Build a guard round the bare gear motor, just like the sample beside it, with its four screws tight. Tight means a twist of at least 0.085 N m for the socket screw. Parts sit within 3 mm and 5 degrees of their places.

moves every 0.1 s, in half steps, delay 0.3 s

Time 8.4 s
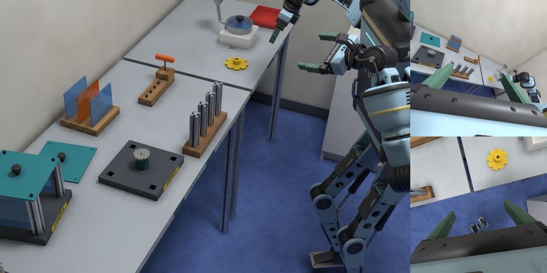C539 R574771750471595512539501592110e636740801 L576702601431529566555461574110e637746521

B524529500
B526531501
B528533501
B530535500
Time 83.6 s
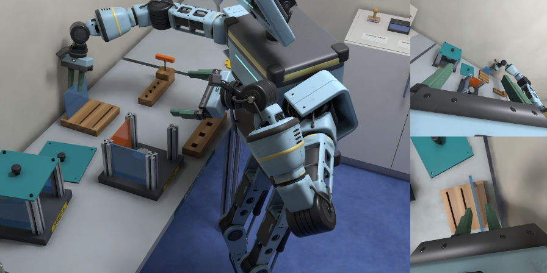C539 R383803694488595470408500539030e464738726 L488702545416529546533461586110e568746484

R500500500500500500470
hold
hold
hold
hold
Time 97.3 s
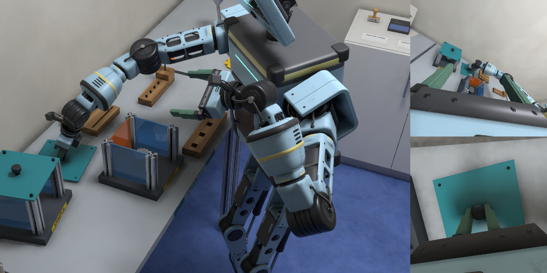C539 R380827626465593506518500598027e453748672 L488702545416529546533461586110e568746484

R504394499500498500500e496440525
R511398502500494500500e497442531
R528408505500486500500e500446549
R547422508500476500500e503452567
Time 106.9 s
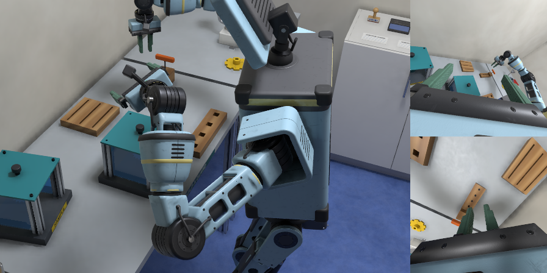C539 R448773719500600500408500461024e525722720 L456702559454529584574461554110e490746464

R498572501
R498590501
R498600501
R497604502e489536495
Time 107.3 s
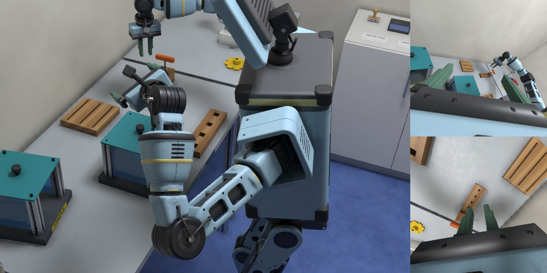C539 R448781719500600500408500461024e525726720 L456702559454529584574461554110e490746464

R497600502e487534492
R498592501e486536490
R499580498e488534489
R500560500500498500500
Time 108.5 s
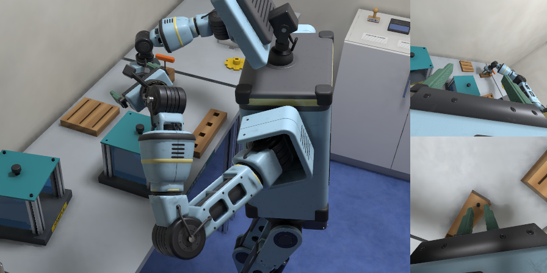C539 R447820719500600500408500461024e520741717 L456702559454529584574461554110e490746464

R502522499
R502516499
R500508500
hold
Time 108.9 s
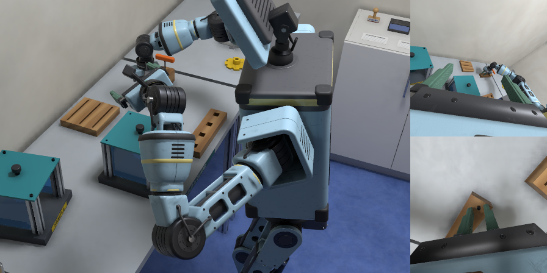C539 R448824719500600500408500461024e520743716 L456702559454529584574461554110e490746464

hold
R500500500500500500476
hold
hold
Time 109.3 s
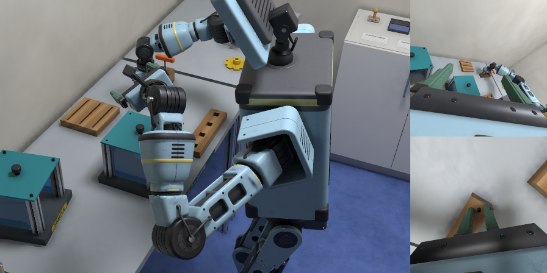C539 R448825719500600500408500461024e520744716 L456702559454529584574461554110e490746464

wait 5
R498500501
hold
hold
hold
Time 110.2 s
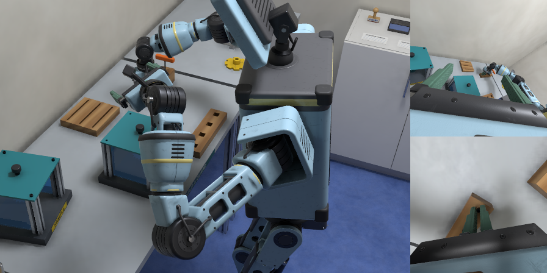C539 R447825719500600500408500461009e520744716 L456702559454529584574461554110e490746464

R500488500
R500474497
R502454489500496500500
R507442475500488500500
R517438454500476500500e522462517
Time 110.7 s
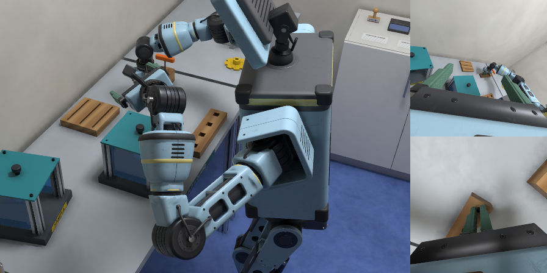C539 R447823719500600500408500461009e520743717 L456702559454529584574461554110e490746464

R523442435499466498500e522464517
R527448420499460498500e518472512
R530456410499456498500e513480508
R528452407498454501500e508478504
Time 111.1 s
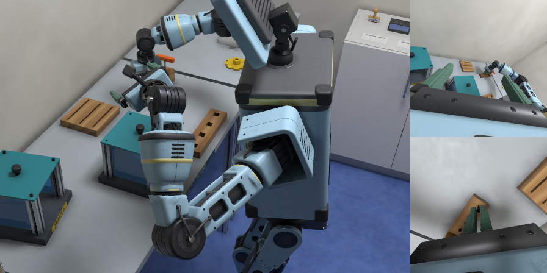C539 R450811712500600500414500449009e524735720 L456702559454529584575461554110e490746464

R532458406499454498500e500482500
R529456406499454498500e493480497
R528456407499454498500e487480492
R529458406499454498500e482482488
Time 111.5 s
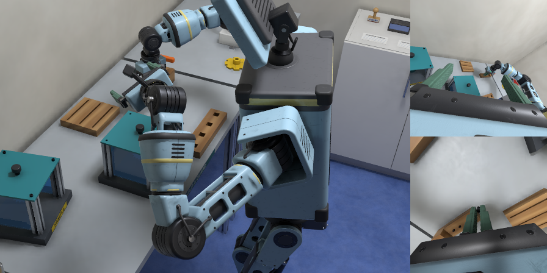C539 R456801693500600500435500424009e526731721 L456702559454529584574461554110e490746464

R529452406500454500500e478478483
R530458408499454498500e472480481
R525460407499454498500e464480474
R518468404499454498500e454482466
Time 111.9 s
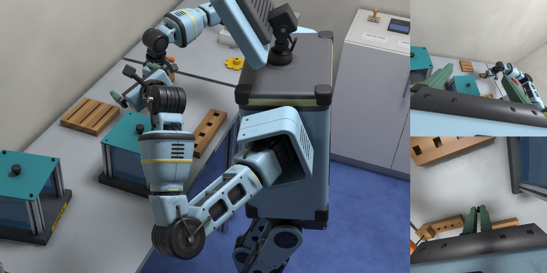C539 R463791673500600500465500406009e523727719 L456702559454529584575461554110e490746464

R510472400500452500500e447482456
R503484397500450500500e439488445
R496486393498450501500e438490436
R493490393499450498500e438492429
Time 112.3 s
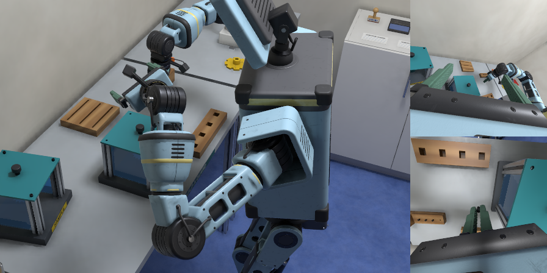C539 R468783653500600500499500400009e514722712 L456702559454529584574461554110e489746464

R494492394499450498500e440494425
R494492394498450501500e445496422
R494490394498450501500e450498418
R494488394498450501500e456496413
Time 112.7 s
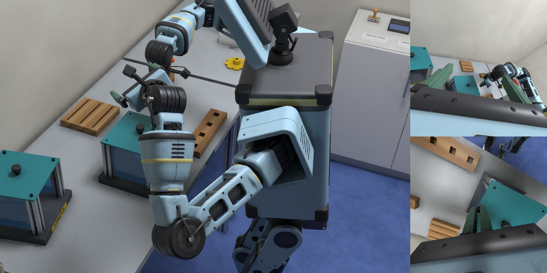C539 R468781630501600501536500407009e500720696 L456702559454529584574461554110e490746464

R495494396500450500500e460498408
R494498401500452500500e467502411
R494504409498458501500
R496516432498468501500
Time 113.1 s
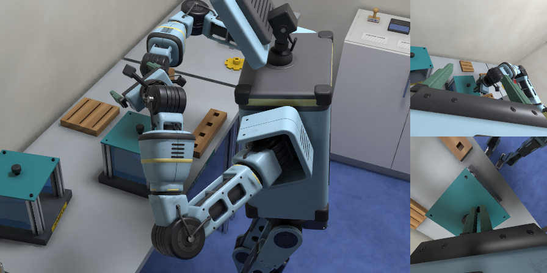C539 R467779607501600500568500427009e490720677 L456702559454529584574461554110e489746464

R498528455498478501500
R498530480
R498524494500498500500
R500514500
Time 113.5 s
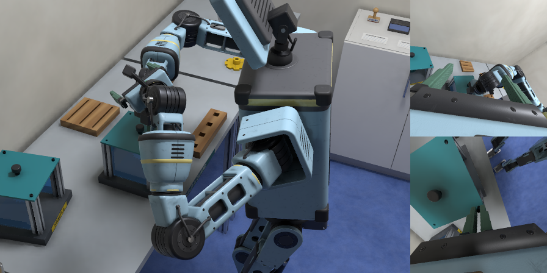C539 R466781590501600501586500449009e486723663 L456702559454529584574461554110e489746464

hold
R500500500
hold
hold
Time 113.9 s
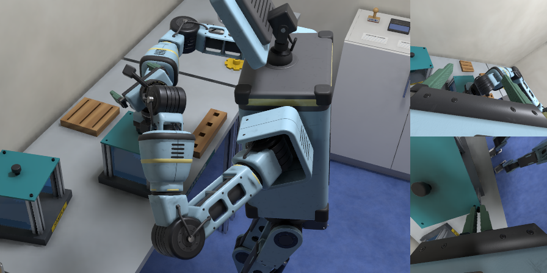C539 R466785588501600500587500451009e486725662 L456702559454529584574461554110e489746464

R497500502
R494502502
R492502503
R492504503
R491504504
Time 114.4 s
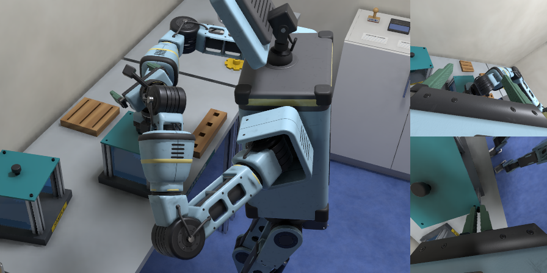C539 R465785588501600500587500451009e486725662 L456702559454529584574461554110e489746464

R493504505
R495504503
R498508501
R500510500
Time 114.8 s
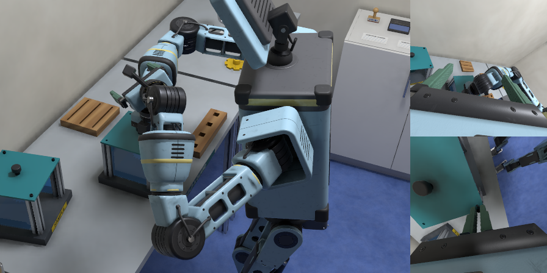C539 R463786589501600500587500451009e486725662 L456702559454529584574461554110e489746464

R500510500
R500510500
R500510500
R500508500
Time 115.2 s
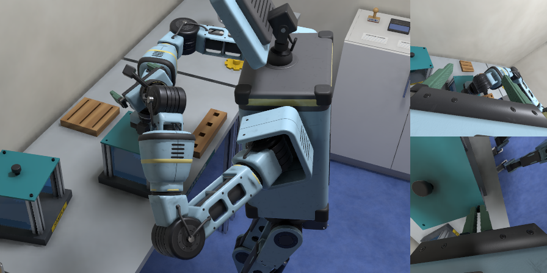C539 R463787589501600500587500451009e486727662 L456702559454529584574461554110e489746464

R500500500
hold
hold
hold
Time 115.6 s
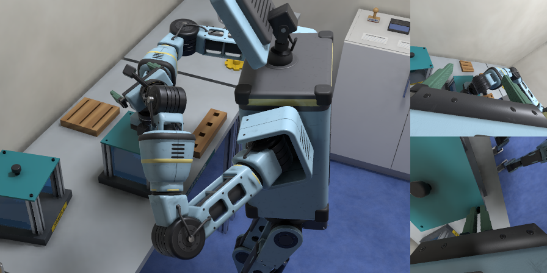C539 R463789589501600500587500451009e486727662 L456702559454529584574461554110e489746464

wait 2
R500500500501522502500
R500500500501548502500
R500500500500576500500
R500500500500598500500e500494500
R500500500500608500500
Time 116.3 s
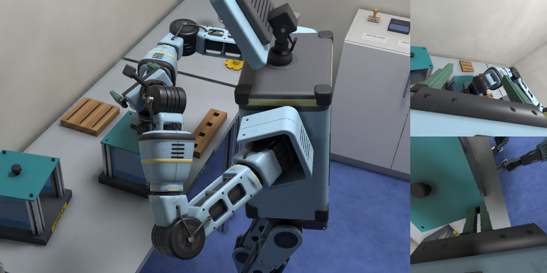C539 R463789589500600501578501437009e486727662 L456702559454529584574461554110e489746464

R500500500500610500500e502490499
R500500500500610500500
R500500500500610500500
R500502500500610500500e500492500
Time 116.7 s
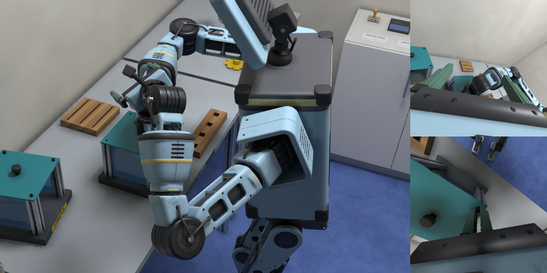C539 R463789589500600501522501402009e486726662 L456702559454529584574461554110e489746464

R500500500500610500500
R500500500500610500500
R500500500501610502500e500488497
R500500500500610500500
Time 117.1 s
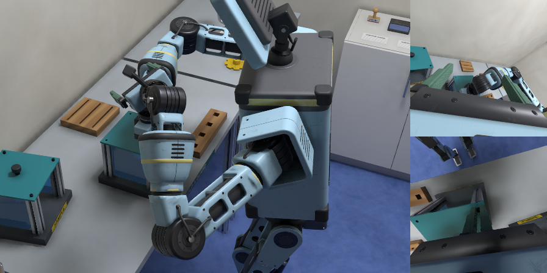C539 R463789589500600500444501417009e486724662 L456702559454529584574461554110e489746464

R500500500500610500500e500486497
R500500500500610500500
R500500500500612500500
R500500500500610500500e502488496
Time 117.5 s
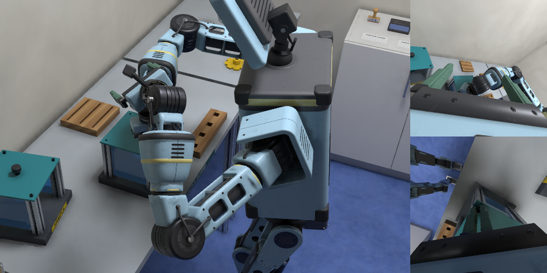C539 R463789589500600500401500484009e486722662 L456702559454529584574461554110e489746464

R499500498500610500500
R499500498500610500500
R500500500498610501500e502486499
R498500501498610501500
